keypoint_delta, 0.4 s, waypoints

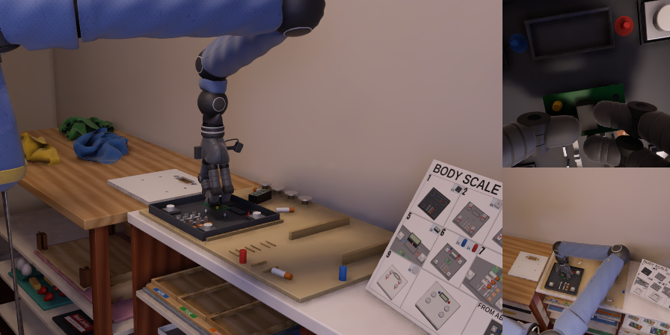R -90 533 1641, 1 100 -1, 43 -2 -90, 5, tips 0 -16 159, 15 15 161, -15 9 159. Base. Camera 588, 0 26 97, 100 -2 0

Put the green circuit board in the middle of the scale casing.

R498523504502499496499499504t500501500i500497498m500500500 B500500500
